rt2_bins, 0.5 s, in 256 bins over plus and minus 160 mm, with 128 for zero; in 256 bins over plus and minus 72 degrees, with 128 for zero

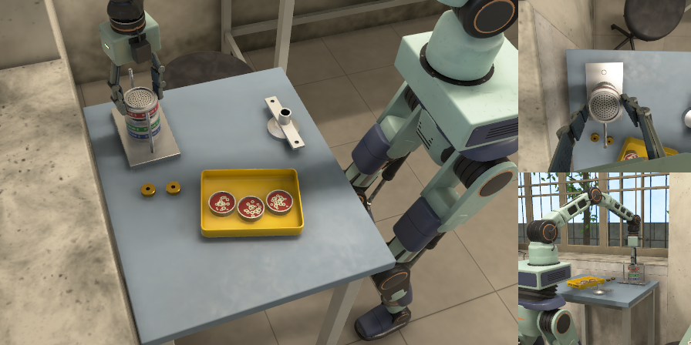R 654 -172 116, 0 0 -100, -95 -31 0, 72. Base. Camera 733 699 929, -24 -58 -78, -95 32 5

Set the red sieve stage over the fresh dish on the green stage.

0 129 128 122 128 128 128 136 128 128 128
